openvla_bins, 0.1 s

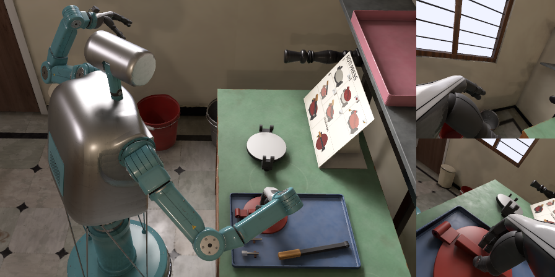R 198 254 1621, -18 70 69, 0 -71 71, 15, tips 16 31 125, 21 61 126, 4 61 126. L -332 -438 1852, 80 48 37, -7 68 -73, 96, tips 15 12 123, 21 -106 124, 4 -106 125. Base. Camera 2115, 1 -71 -71

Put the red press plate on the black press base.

128 128 128 128 128 128 0 128 134 125 128 124 126 128 126 127 128 128 128 128 128 128 255 128 128 128 128 128 128 128 128 128 128 128 128
